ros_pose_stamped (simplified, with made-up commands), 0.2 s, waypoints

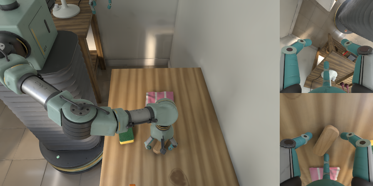R 596 -363 826, 0 0 -100, -84 55 0, 85, tips 0 -51 147, 44 26 147, -44 25 147. L 299 322 1095, 0 0 -100, -42 -91 0, 89, tips 0 53 147, 45 -26 147, -46 -27 147. Camera 503 -720 1602, 1 63 -77, 100 -2 0
right_pose: {position: {x: 0.5957, y: -0.3629, z: 0.8263}, orientation: {x: 0.476, y: -0.879, z: 0.001, w: 0.002}}
right_gripper: {position: 0.0852}
right_thumb: {thumb_x: 0.0000, thumb_y: -0.0507, thumb_z: 0.1468}
right_index: {index_x: 0.0436, index_y: 0.0256, index_z: 0.1465}
right_middle: {middle_x: -0.0436, middle_y: 0.0254, middle_z: 0.1470}
left_pose: {position: {x: 0.2985, y: 0.3217, z: 1.0947}, orientation: {x: 0.977, y: -0.214, z: 0.001, w: 0.000}}
left_gripper: {position: 0.0894}
left_thumb: {thumb_x: 0.0000, thumb_y: 0.0526, thumb_z: 0.1470}
left_index: {index_x: 0.0453, index_y: -0.0264, index_z: 0.1467}
left_middle: {middle_x: -0.0459, middle_y: -0.0266, middle_z: 0.1468}

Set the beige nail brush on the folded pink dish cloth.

right_pose: {position: {x: 0.5957, y: -0.3624, z: 0.8263}, orientation: {x: 0.476, y: -0.879, z: 0.001, w: 0.002}}
right_gripper: {position: 0.0835}
right_thumb: {thumb_x: 0.0000, thumb_y: -0.0488, thumb_z: 0.1468}
right_index: {index_x: 0.0416, index_y: 0.0245, index_z: 0.1465}
right_middle: {middle_x: -0.0421, middle_y: 0.0244, middle_z: 0.1470}
left_pose: {position: {x: 0.2983, y: 0.3217, z: 1.0948}, orientation: {x: 0.978, y: -0.210, z: 0.000, w: 0.001}}
left_gripper: {position: 0.0896}
left_index: {index_x: 0.0447, index_y: -0.0257, index_z: 0.1467}
left_middle: {middle_x: -0.0464, middle_y: -0.0261, middle_z: 0.1465}
